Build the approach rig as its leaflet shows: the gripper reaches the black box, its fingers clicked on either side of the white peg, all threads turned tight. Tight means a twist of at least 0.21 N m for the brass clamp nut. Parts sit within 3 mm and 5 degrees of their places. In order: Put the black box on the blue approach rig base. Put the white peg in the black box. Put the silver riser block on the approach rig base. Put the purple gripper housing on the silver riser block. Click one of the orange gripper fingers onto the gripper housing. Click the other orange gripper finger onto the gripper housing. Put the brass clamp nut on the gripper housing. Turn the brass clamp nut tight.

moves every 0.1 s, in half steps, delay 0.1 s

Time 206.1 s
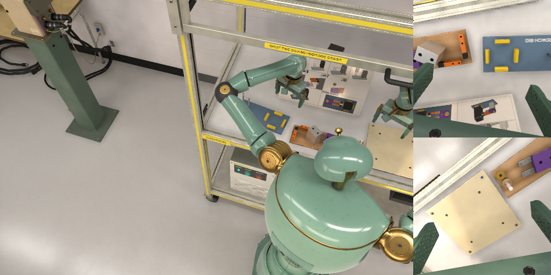C557 R660810450500600500428500569110e679759381 L566815497500600500427500568110e499775477

hold
B500500502
B501500506
B502501513
R500500500 L500500500 B503502520
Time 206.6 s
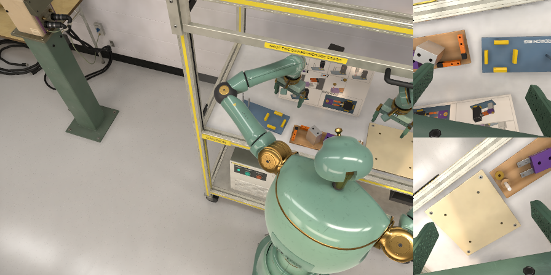C557 R659810451500600500427500568110e679759382 L565815497500600500426500567110e498775476

B504502526
B504503532
B505503539
B506503545
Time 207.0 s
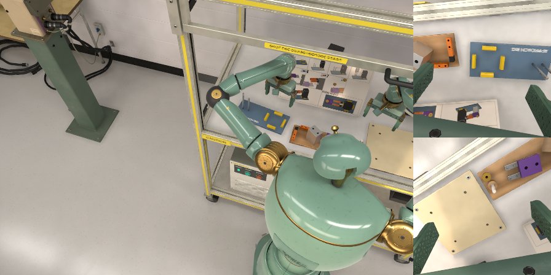C557 R652810460500600500421500562110e678759391 L554815498500600500421500561110e490775472

B507504550
B508505555
B508505560
B509505566
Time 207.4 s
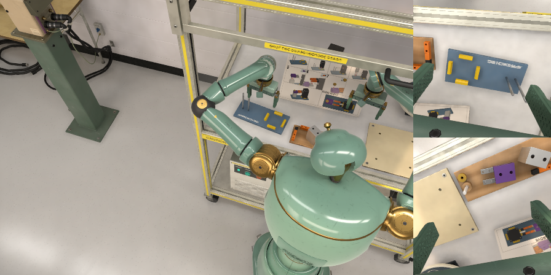C557 R637810474500600500413500549110e674759409 L534815496500600500412500548110e476775461

B509506569
B510506572
B510506576
B510507578
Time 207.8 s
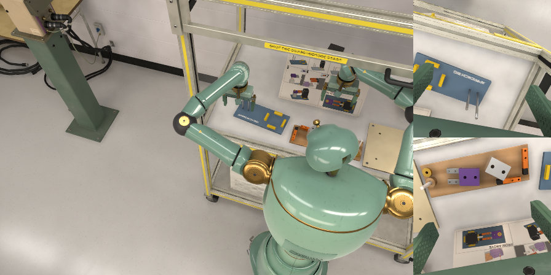C557 R613810488500600500404500529110e663759432 L508815488500600500404500528110e459775442

L499498497 B511507581
B512507583
B511507583
B511507584
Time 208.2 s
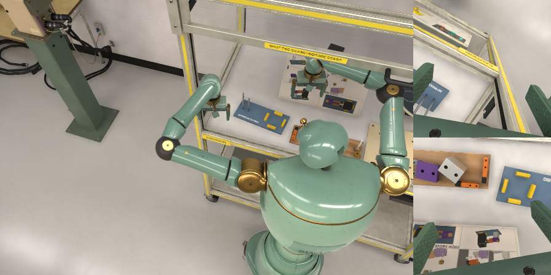C557 R583810499500600500400500505110e645759456 L481815473500600500400500503110e445775416

B512507586
B512507585
B511508584
B511507581
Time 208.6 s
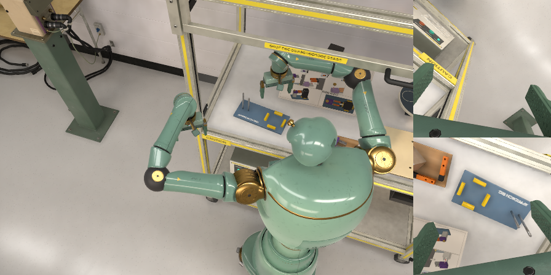C557 R549810501500600500402500479110e620759476 L457815450500600500402500478110e437775386

B511507581
B510507577
B510506576
B510506572
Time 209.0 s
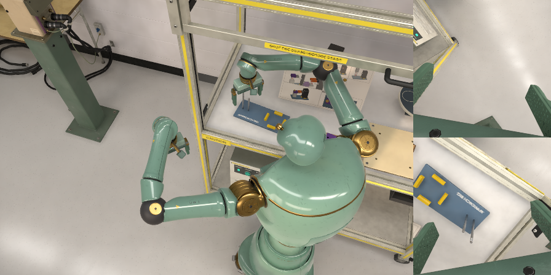C557 R518810495500600500410500456110e593759488 L441815424500600500411500455110e437775357

B509506567
B509505564
B508505559
B507505554
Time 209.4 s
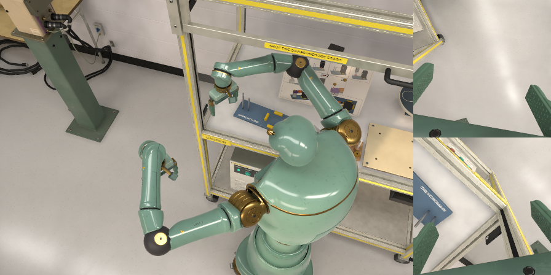C557 R494810485500600500421500439110e568759493 L433815400500600500421500438110e443775332

B507504549
B506503544
B505503537
B504502531
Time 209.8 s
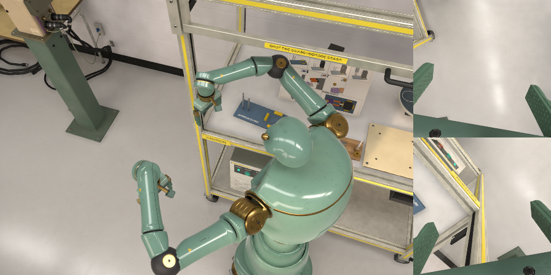C557 R478810475500600500430500429110e550759494 L430815382500600500431500428110e450775316

B503502525
B503502518
B502501512
hold
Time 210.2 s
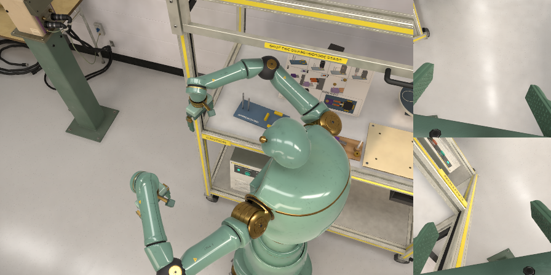C557 R472810469500600500435500424110e540759493 L430815373500600500436500423110e454775307

hold
hold
hold
hold
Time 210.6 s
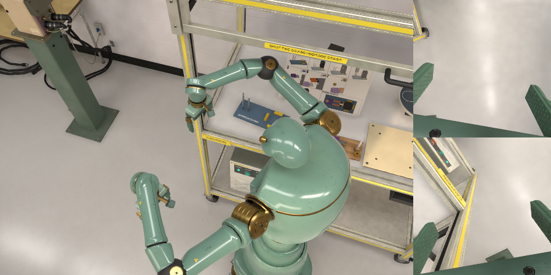C557 R471810469500600500435500424110e539759493 L430815373500600500437500423110e455775306

R532496521503518499500
R565494547508540498500
R590490572512558500500
R602488588513570501500
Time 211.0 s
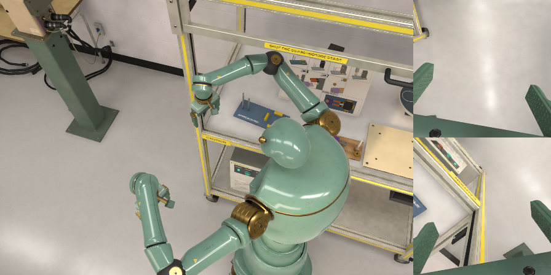C557 R480809476501600504422503438110e545758497 L430815372500600500437500423110e455775306

R606488595515576502500
R604488596518576501500
R598486597517576503500
R595486600518576506500
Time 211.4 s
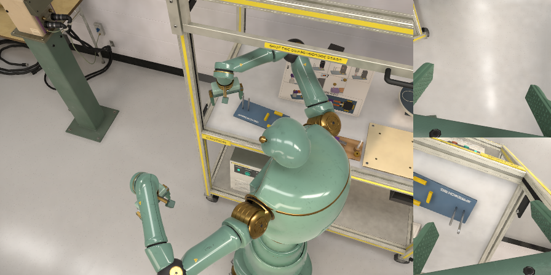C557 R502807496504599514401505489110e566755509 L430815373500600500437500423110e455775306

R589488601518576508500
R586488602520574509500
R583486604521574512500
R578486604521574515500
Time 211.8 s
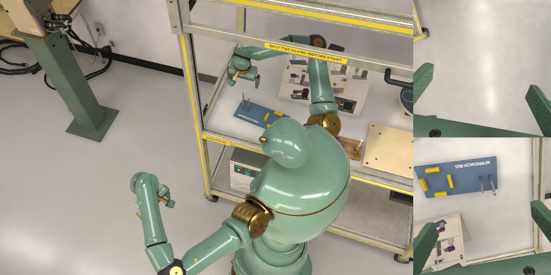C557 R521805517507597524410496544110e586755514 L430815373500600500437500423110e455775306

R574486606522574518500
R572486610522574518500
R571486609523572520500
R574486606525570521500
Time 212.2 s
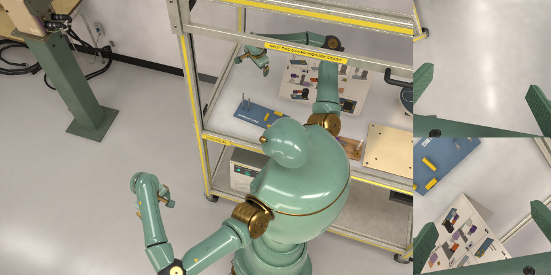C557 R539802543510593534453474584110e604760516 L430815373500600500437500423110e455775306

R582486606525570524500
R586486602524570526500
R589486601525568529500
R591484602527568530500
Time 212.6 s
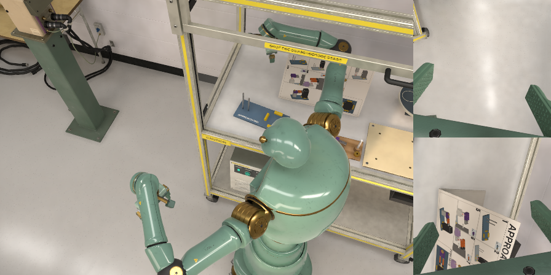C557 R555800562513589543500457590110e613765516 L430815373500600500437500423110e455775306

R591486602527568530500
R592486600527566532500
R592484600528564535500
R587484597528562535500
